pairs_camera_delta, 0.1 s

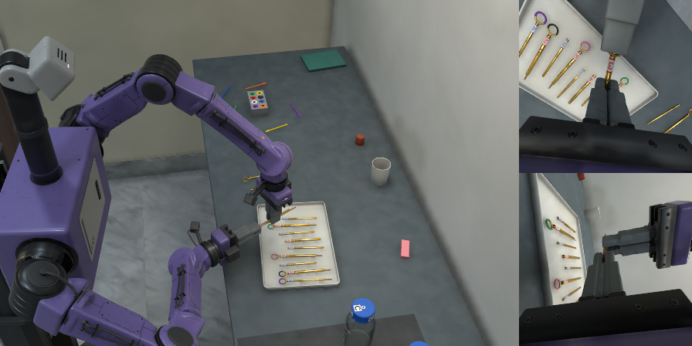R -13 147 1682, 81 -40 43, 0 -73 -69, 2. L 37 116 1703, 0 72 69, -59 -56 58, 6. Camera 1364, 0 -73 -69

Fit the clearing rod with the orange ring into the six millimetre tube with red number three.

R: position x=+0 y=+0 z=+0 rotation rx=+0.0 ry=+0.0 rz=-0.1 grip=+24 | L: position x=+0 y=+1 z=+0 rotation rx=-0.1 ry=-0.1 rz=-0.1 grip=-6
